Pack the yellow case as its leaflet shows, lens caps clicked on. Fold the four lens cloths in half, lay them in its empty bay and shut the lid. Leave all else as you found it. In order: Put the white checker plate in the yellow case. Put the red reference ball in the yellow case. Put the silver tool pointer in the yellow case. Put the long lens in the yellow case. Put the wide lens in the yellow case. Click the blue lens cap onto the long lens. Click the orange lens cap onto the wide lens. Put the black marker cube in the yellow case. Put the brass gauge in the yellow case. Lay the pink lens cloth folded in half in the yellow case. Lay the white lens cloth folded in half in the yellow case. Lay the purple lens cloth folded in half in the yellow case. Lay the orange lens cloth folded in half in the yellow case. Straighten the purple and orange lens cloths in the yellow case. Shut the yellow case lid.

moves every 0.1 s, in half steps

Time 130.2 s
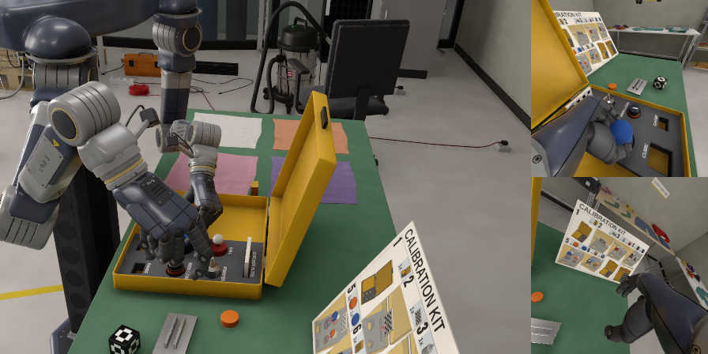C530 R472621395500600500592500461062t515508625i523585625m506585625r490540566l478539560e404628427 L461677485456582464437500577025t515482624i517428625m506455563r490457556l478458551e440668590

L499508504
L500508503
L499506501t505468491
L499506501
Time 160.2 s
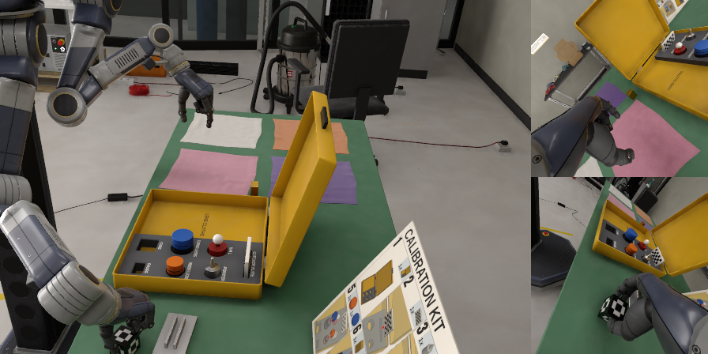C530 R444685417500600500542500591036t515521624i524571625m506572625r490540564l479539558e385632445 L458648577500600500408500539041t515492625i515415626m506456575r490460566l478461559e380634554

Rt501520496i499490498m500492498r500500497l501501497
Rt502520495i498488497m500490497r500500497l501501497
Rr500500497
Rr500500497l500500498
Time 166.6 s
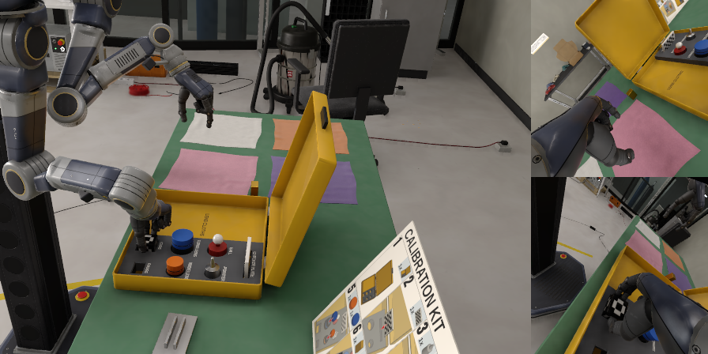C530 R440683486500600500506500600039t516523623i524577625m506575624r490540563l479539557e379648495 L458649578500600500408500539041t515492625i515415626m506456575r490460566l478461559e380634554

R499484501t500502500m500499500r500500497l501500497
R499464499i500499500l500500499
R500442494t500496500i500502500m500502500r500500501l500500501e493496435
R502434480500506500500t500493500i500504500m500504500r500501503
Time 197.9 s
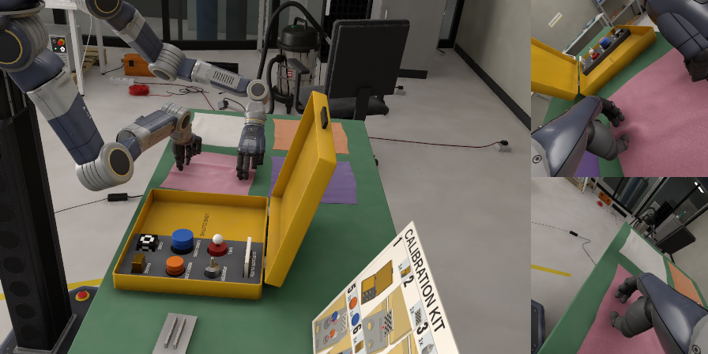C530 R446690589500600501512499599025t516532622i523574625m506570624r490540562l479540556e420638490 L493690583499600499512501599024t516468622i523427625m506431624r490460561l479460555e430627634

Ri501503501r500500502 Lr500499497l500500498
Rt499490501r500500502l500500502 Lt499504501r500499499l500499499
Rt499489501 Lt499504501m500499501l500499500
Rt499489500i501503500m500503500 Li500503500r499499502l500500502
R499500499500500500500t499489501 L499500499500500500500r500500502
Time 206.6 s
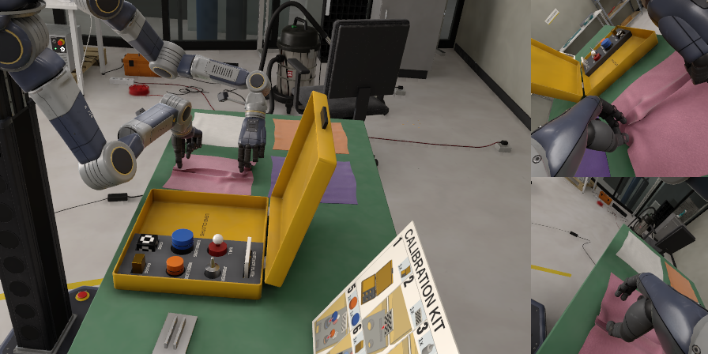C530 R446685589500600500512500599047t515516624i523577626m506578625r490540566l479539560e421638490 L494684583501600503512497599014t515471627i524427629m505457614r490460566l479461560e430626636

Lt500540499i494467497m500504458
Lt501532497i496476496m502496468
Lt501520497i495485496m502497488
Lt500511497m501499496
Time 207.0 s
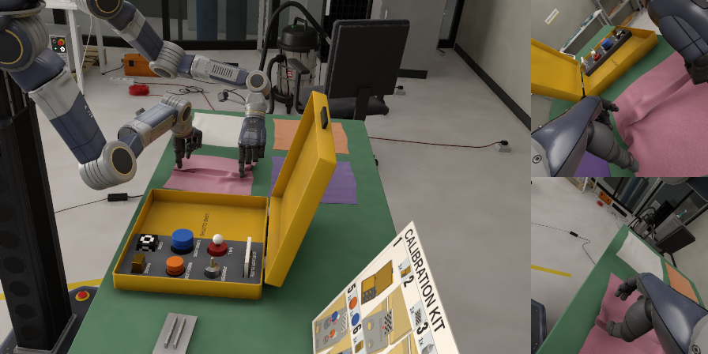C530 R446685589500600500512500599047t515516624i523577626m506578625r490540566l479539560e421638490 L494684583501600503512497599067t516509624i517396625m506458577r490460566l479461560e429626636

Li497497499m500499498
Ri500501500
Rt500497501i500505501m500496498
Rt500489501i498514501m499480487
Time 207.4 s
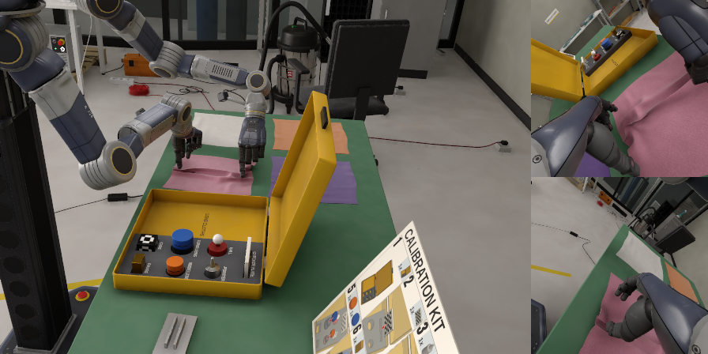C530 R446685589500600500512500599049t515514625i523581626m506574624r490540566l479539560e421638490 L494684583501600503512497599071t515512623i515396624m506456574r490460566l479461560e429626636

Rt500480500i495521500m499472472
Rt500477498i494521498m500474459
Rt500483497i494513496m501487465
hold
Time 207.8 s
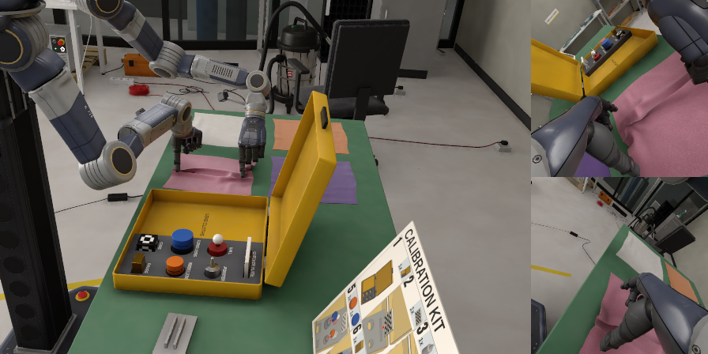C530 R446685589500600500512500599069t515489623i516602625m506544579r490540566l479539560e421638490 L494684583501600503512497599071t515512623i515396624m506456574r490460566l479461560e429626636

Rt500497499m500499492
hold
Rm500500499
Rt500502501i500502499 Lt500499501i500499500
Rt500501501i500504499
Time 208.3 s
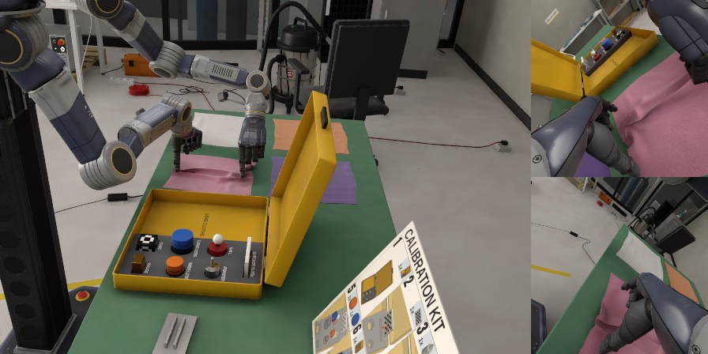C530 R446685589500600500512500599069t515488623i515601625m506544574r490540566l479539560e421638490 L494684583501600503512497599071t515512623i515395624m506456574r490460566l479461560e429626636

R498500496t500502501i500502499 Lt500497501i500501501
L497500497
R497500494t500504501i500499500 L496502496t500497501
R497500494t500505501i500498500 L497502494t500496501i500503501
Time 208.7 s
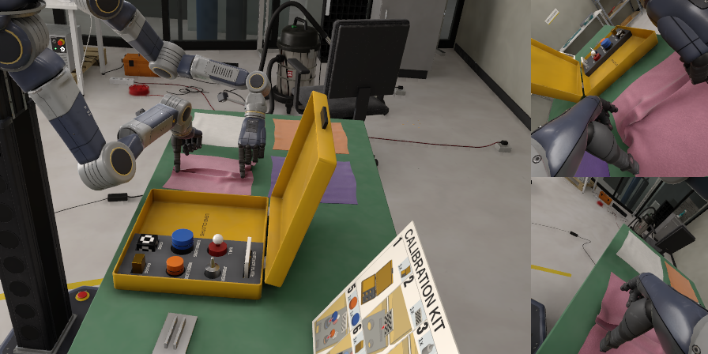C530 R446686589500600500512500599065t515491624i515598626m506544574r490540566l479539560e421638489 L493685583501600503512497599067t515509624i515398625m506456574r490460566l479461560e429626636

R498502493t500502500i500502499 L497502494497498500500t500491502i500508502m500500498r500500499l500500498
R498502493500498500500t500505501i500501500 L497502494t500497500i500503500m500501500r499500500l501500500
R498502493t500515502i500491501m500500497r500501498l500500498 L497504494t500491502i500509502m500500499r500500499l500500499
R498502493t500505500i500502499m501500500r500501500l500501500 L497504494t500503499i500497499m500500501r500500501l500500501
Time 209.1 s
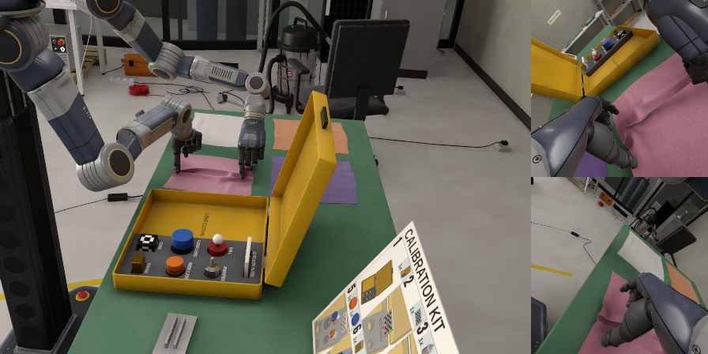C530 R446686588500600500511500599059t515496625i515595627m506544574r490540566l479539560e420638489 L493685582501600501511499599058t515503625i515404626m506457574r490460566l479461559e429627635

R498502493i500503498m500500501l500500501 L496502496t500498500i500502500
R498502493501498499500t500498499i500504498r500500501l500500501 L496502496499498501500t500489501i500512501m500500498r500500498l500499499
R497502492t500502499i500499499 L497504494t500499499i500502499m500500501r499500500l501500500
R497502492t500503500i500496500 L497504494t500502499m500500501r500500501
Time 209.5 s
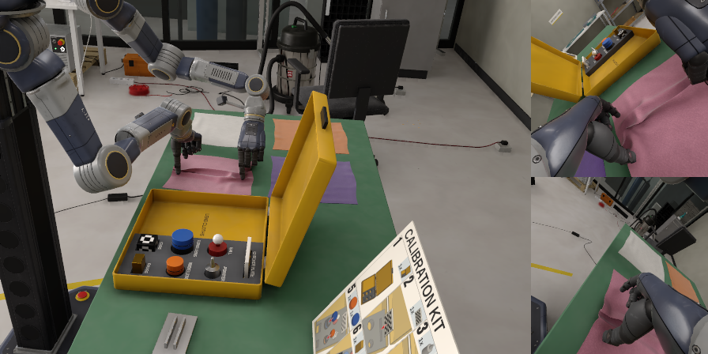C530 R446687586500600500511500599052t515502625i515594625m506544574r490541566l479539560e419639488 L493687581500600501510499599046t515495626i515412627m506456573r490460565l479461559e429627635

R498502493t500504500i500495500 L497502494499500499500t500502498i500496498r500500501l500500501
R498502493t500505500i500495500 L497502494t500499499i500502499
R498502493500498500500i500495500 L498502496t500497500i500505500
R498502493t500504500i500495500 L497502497500498500500t500495500i500506500
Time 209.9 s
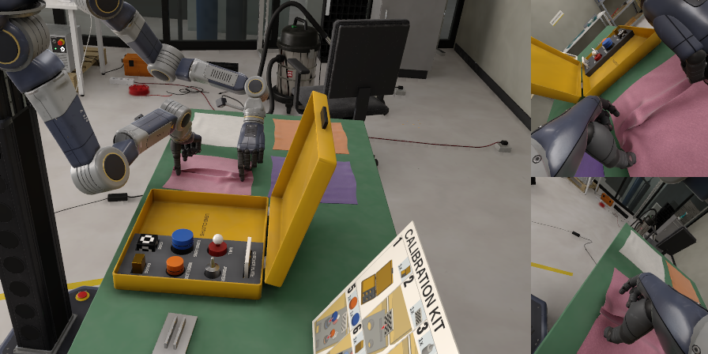C530 R446687585500600500510500599045t515506625i515589625m506544574r490541566l479539560e418639487 L493687580500600500510500599049t515498624i515410625m506456574r490460566l478461560e429628634

R500502494 L496502496
R498502496t501514499i501486499m500500498r500500498l500500498 Lt500496500
Rt500499500i500499500m501500500r500499500l501500500 L497500497t500497500i500504500
Rt500499500i500501500 Lt500492500i500510500m500500498r500500498l501500498
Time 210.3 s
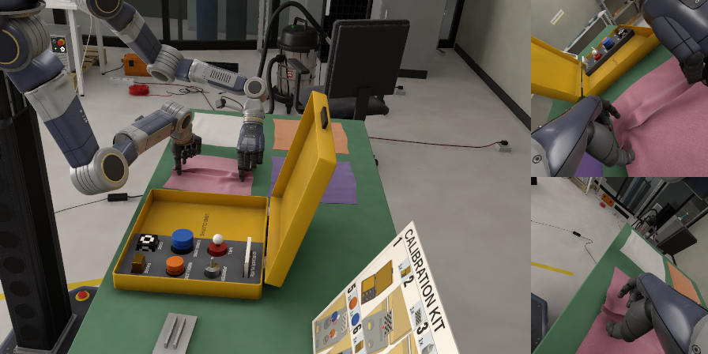C530 R446688584500600500510500600031t516515624i516578625m506544573r490540565l479539559e417639486 L492688580500600500510500600042t515493625i515415625m506456574r490460566l478461560e428628634

Ri499505500m500500501r500500501l500500501 Lt499500500i500501500m501500500r500500501l501500500
Lt500501500i500496500m500500501r500500501
Lt500502500m500500501r500500501l500500501
R497498497
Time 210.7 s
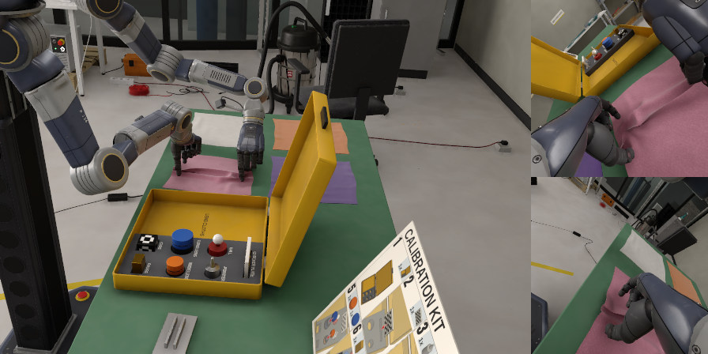C530 R446688584500600500510500600037t515511624i515583625m506544574r490540566l479539560e417639486 L492688580500600500510500600040t515491625i515416625m506456574r490460566l479461560e428628634

hold
hold
R499502499 L499500499497500500500
R499504499503500500500 L499504499
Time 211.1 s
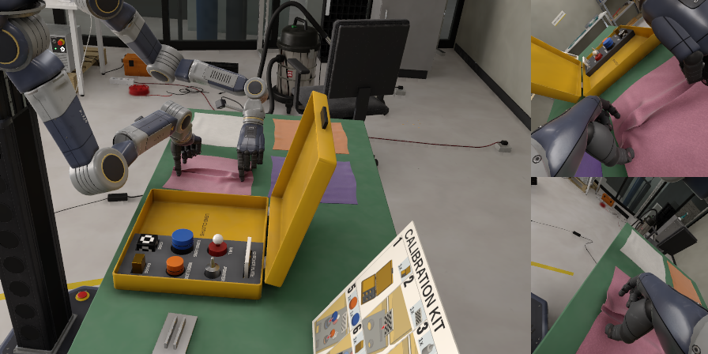C530 R446688584500600500510500600037t515511624i515583625m506544574r490540566l479539560e417640486 L492688580500600499510501600040t515491625i515415625m506456574r490460566l479461560e428628634

R499506499 L499506499
R497506497503500500500 L499506499
R497504497 L497506497
R499502499 L497504497497500500500
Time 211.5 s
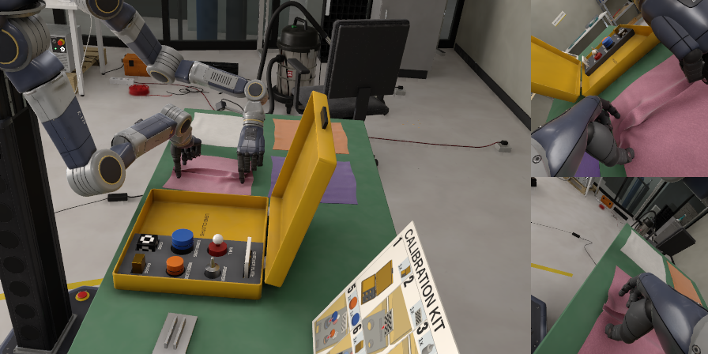C530 R446690584500600502510498600038t515511624i515583625m506544574r490540566l479539560e416640486 L492690580500600498510502600040t515491625i515415625m506456574r490460566l479461560e428629633

L497500500
L497498500500500500500
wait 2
Rt500503500i500497500 Lt500497500i500503500
Rt500508500i500493500m500500498r500500498l500500498 Lt500493500i500507500m500500498r500500498l500500499
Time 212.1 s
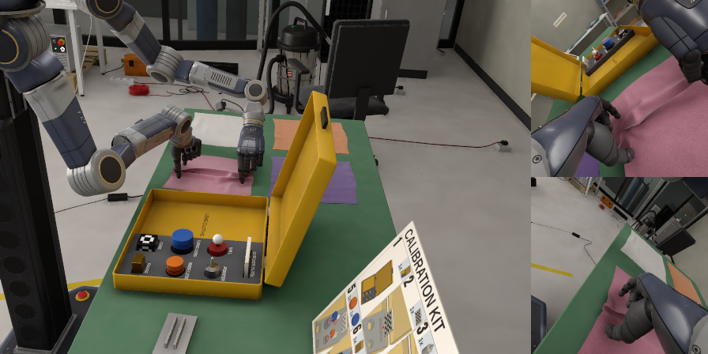C530 R446690584500600502510498600037t515511624i515582625m506544574r490540566l479539560e416640486 L492690580500600498510502600039t515490625i515416625m506456574r490460566l479461560e428629633

Rt500502500i500498500m500499500r499500500l501500500 Lt500499500i500501500m499500500r500500499l501500500
Rt500509499i501492499m500500499r500500499l500500499 Lt500492499i500508499m500500499l500500499
Rt500500499i500499500m500500501r500500501l500500501 Lt500500499i500502500m500500501r500500501l500500501
Rt500505500i500494500m500500499r500500499l500500499 Lt500497500i500505500l500501500
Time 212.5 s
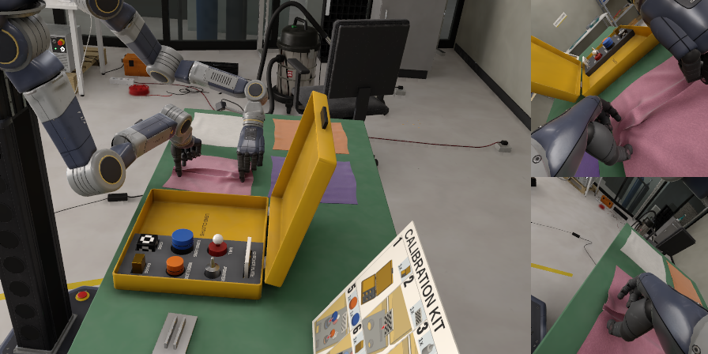C530 R446690584500600502510498600026t515519624i516575625m506544573r490540565l479539559e416640486 L492690580500600498510502600029t515484624i515423625m506456573r490460565l479461559e428629633

Rt500499500i500500501m500500501r500500501l500500501 Lt501490499i501510499m500500498r500499498l500500498
Rt500505500i500495500m500500499r500500499l501500500 Lt500499500i500501500m500500501r500500501l501500500
Rt499500500i500499500m500500501r500500501l500500501 Lt500492499i500506499m500500499r500500499l500499500
Rt500505500i500494499m500500499r500500499l500500499 Lt501487498i501512498m500500497r500500497l500499498
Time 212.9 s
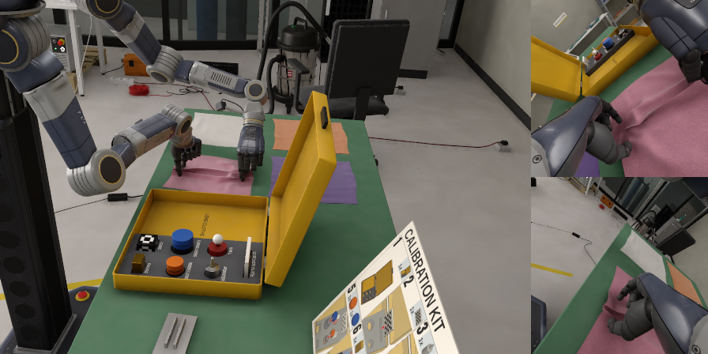C530 R446690584500600502510498600022t515521624i515572625m506543573r490540565l479539559e416640486 L492690580500600498510502600023t515480624i516428625m506457574r490460565l479461559e428629633

Rt500500501i500499500m500500501r500500501l500500501 Lt501479496i502520495r500500497l501500497
Rt500506499i500494499m500500499r500500499l501500499 Lt501483496i502516496m500500497r500500497l501499497
Rt500499500i500501500m500500501r500500501l500500501 Lt500492499i500507499m500500497r500500497l501499498
Rt500507499i500495499m500501500r500500499l500500499 Lt500502501i499498502m500500497l500500498
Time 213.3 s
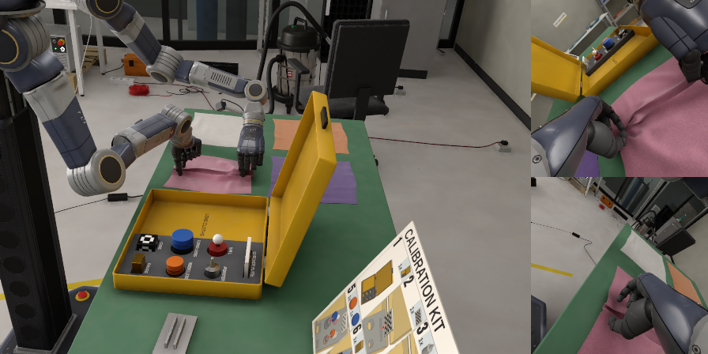C530 R446690584500600502510498600017t515524624i515568625m506543573r490540565l479539559e416640486 L492690580500600498510502600000t516461620i518446621m506457569r490460562l479460556e428629633

Rt500500501i500501501m500500501r500500501l500500501 Lt500503502l500500499
Rt500504500i500497500l501500500 Lt499506502i499494502m500500502r500500501l501500501
Rt501514496i502486496m500500498r500501498l501500498 Lt499509502i499490502m500501504r500501503l500500502
Rt500502500i500499500m500500501r500501500l501500500 Lt499510502i498489502m500502504r500502503
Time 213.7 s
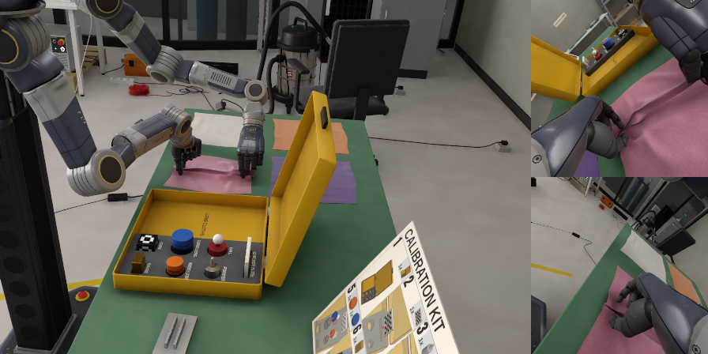C530 R446690584500600502510498600009t515530623i516563624m506543573r490540566l479539559e416640486 L492690580500600498510502600004t515467623i516440624m506457569r490460562l479460556e428629633

Rt500496501i499504501m500500501r500500501l500500501 Li499492502m500501503r500500502l500500502
Lm500500502r500500502l500500502
Rt500499500i499501500 Lt500500501i500501500
Rt500506499i500495499m500500499r500500499l500500499 Lt500499500m500499501r500500502l500500502
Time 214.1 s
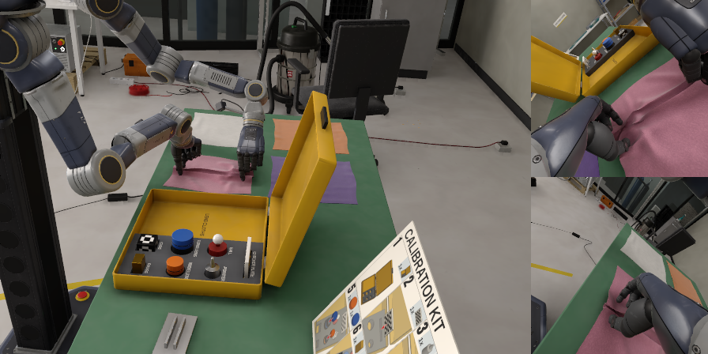C530 R446690584500600502510498600013t515527624i515567625m506543574r490540566l479539560e416640486 L492690580500600498510502600014t515474624i515432626m506458572r490461564l479460558e428629633

Rt500503500i500497500m499500500r500500499l500500499 Lt500497499i500503499m500499502r500499502l500501502
Rt501507499i501495499m500500499 Lt501489497i501510497m500499500r500499500l500501500
Rt500499501i500502501m500500501l500500501 Lt501482495i502517495m500500497r500500497l500500497
Rt500503499i500497499m500501500l501500500 Lt502476492i503522492l501500497
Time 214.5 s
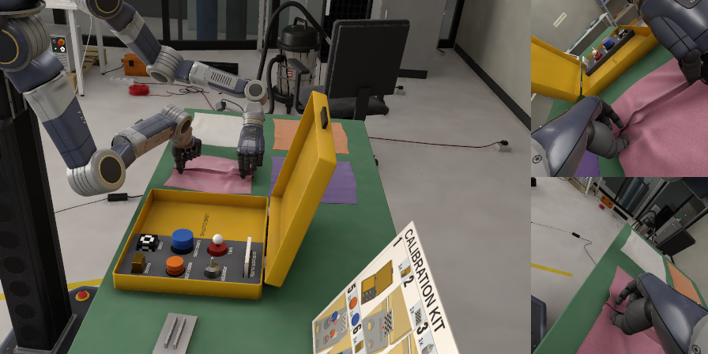C530 R446690584500600502510498600005t516533624i516563624m506543574r490540566l479539559e416640486 L492690580500600498510502600000t516463622i516443622m506457572r490460565l478461558e428629633

Rt499499501i499502501m500500501r500500501l500500501 Lt503478491i504520491m500500497r500500497l501499497
Rt500502500i500499500 Lt502483493i503516493m500500497r500500497l501499498
Rt501511497i501491497m500500498r500501498l500500498 Lt502485494i503514495m500500497r500500497l500499498
Rt500501500i499500500m500501500r499500500l501500500 Lt502489496i502511496m500500497r500500497l500500498
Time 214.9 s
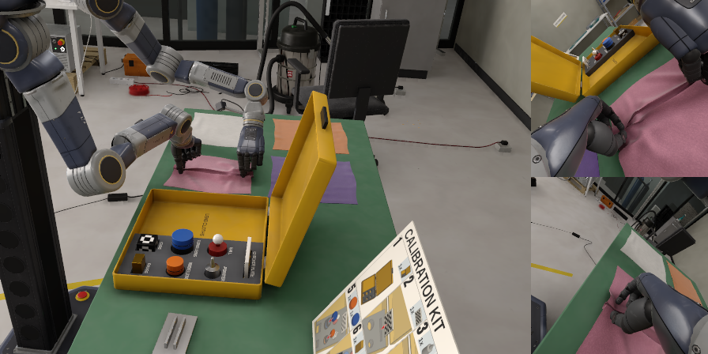C530 R446690584500600502510498600001t516536623i516560624m506543574r490540566l479539559e416640486 L492690580500600498510502600000t516460622i517446623m507457568r491460561l479460555e428629633

Rt500505498i500495499m500500499r500500499l500500499 Li501510497m500500497r500500497l500500498
Rt501513495i502488496m500500497r500500497l500501498 Lt500491497i500508497m500500497l500499498
Rt502522491i504479491r500500497l501500497 Lt500493498i500506498r499499498l500499498
Rt502517493i503484493m500500497r500500497l501501497 Lt500495499i500504499m500499498
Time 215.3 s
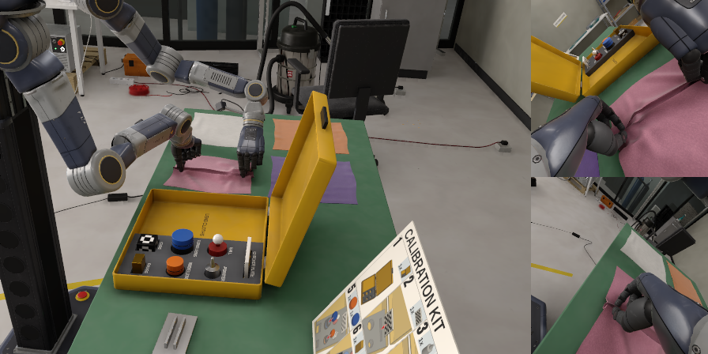C530 R446690584500600502510498600000t516541622i517556623m506544571r490540563l479540557e416640486 L492690580500600498510502600000t516460622i517446623m507457565r490460558l479459552e428629633

Rt502521490i503480490m500500497r500500497 Lt501491497i501508497r500498499
Ri503479490m500500497l500500498 Lt501488496i502511496m500499499
Rt503525488i504475487m500500497r500500497l500500498 Lt502482493i503517493
Rt502526487i503474486m500500497l500500498 Lt503476489i504521489r499498499
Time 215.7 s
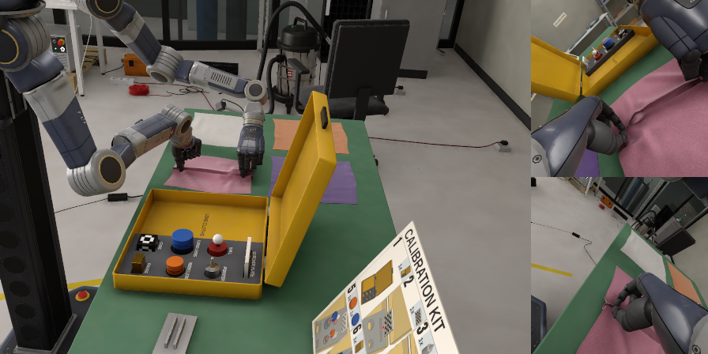C530 R446690584500600502510498600000t516542622i517556623m506544567r490540560l479540554e416640486 L492690580500600498510502600000t516460623i517446624m507456563r490458557l478459551e428629633

Ri504473486m500500497r500501497l500501498 Lt503472486i504525486
Rm500500497l500501498 Lt503471485i504527485
Rt504526487m500501498 Lm500499499
Rt503527486i505472485r499501499l500501499
